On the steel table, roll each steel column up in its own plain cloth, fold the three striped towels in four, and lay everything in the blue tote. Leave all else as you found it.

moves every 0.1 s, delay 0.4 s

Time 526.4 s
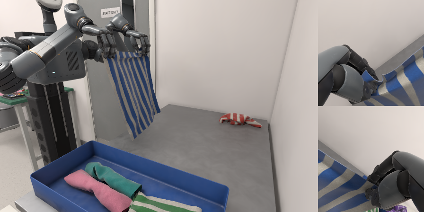C519 R450509438524596487585473454000t517546621i524557625m506555623r487552621e369525403 L478508489524596487416528546000t518453620i524443624m506444624r487447621e450536568

B490500500
hold
hold
B499500500
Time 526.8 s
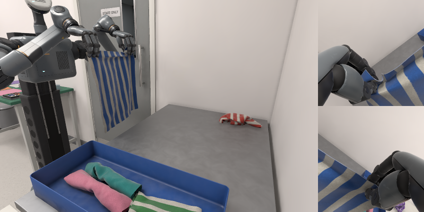C519 R431509448524596487585472455000t517546621i524557625m506555623r487552621e351525413 L459508500525596487416528546000t518453620i524443624m506444624r487447621e431536578

hold
hold
hold
R502501499
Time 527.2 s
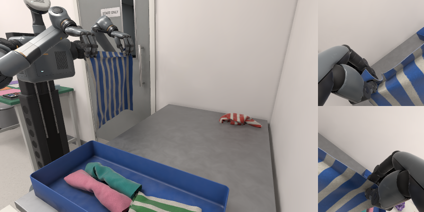C519 R431510449524596487585473455000t517546621i524557625m506555623r487552621e349526414 L458509500524596487416528546000t518453620i524443624m506444624r487447621e429536579

L502501499
hold
hold
hold
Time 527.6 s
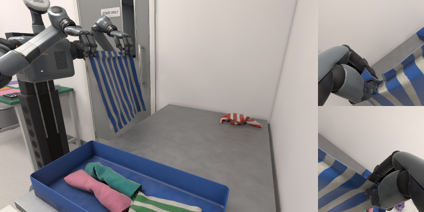C519 R429509449524596487585472455000t517546621i524557625m506555623r487552621e349525414 L457508501525596487416528546000t518453620i524443624m506444624r487447621e429536579

hold
hold
hold
hold
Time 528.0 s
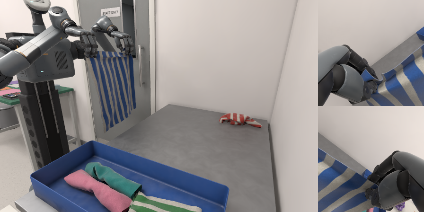C519 R430509449524596487585473455000t517546621i524557625m506555623r487552621e349525414 L457508501524596487416528546000t518453620i524443624m506444624r487447621e429536579

hold
hold
hold
hold
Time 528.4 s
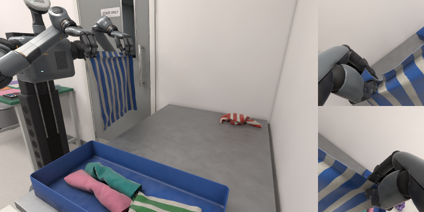C519 R430509449524596487585473455000t517546621i524557625m506555623r487552621e349525414 L458509501524596487416528546000t518453620i524443624m506444624r487447621e429536579

hold
hold
hold
hold
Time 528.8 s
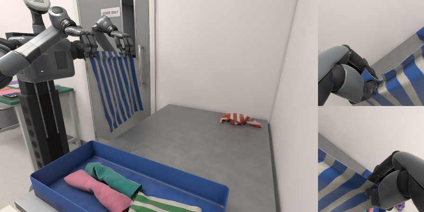C519 R430509449524596487585473455000t517546621i524557625m506555623r487552621e349525414 L457509501524596487416528546000t518453620i524443624m506444624r487447621e429536579

hold
hold
hold
hold
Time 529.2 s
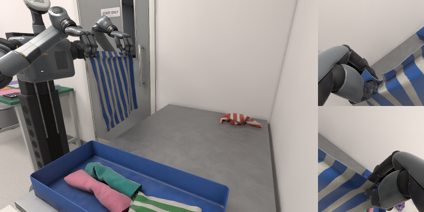C519 R430509449524596487585473455000t517546621i524557625m506555623r487552621e349525414 L457508501524596487416528546000t518453620i524443624m506444624r487447621e429536579

hold
hold
hold
hold
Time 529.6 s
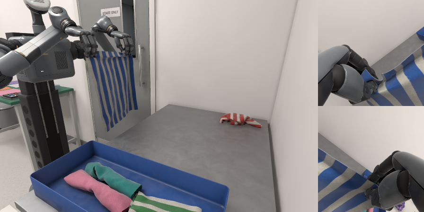C519 R430509449524596487585473455000t517546621i524557625m506555623r487552621e349525414 L457508501524596487416528546000t518453620i524443624m506444624r487447621e429536579

hold
hold
hold
hold
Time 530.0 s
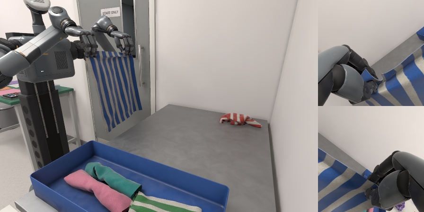C519 R430509449524596487585473455000t517546621i524557625m506555623r487552621e349525414 L457509501524596487416528546000t518453620i524443624m506444624r487447621e429536579

hold
hold
hold
hold
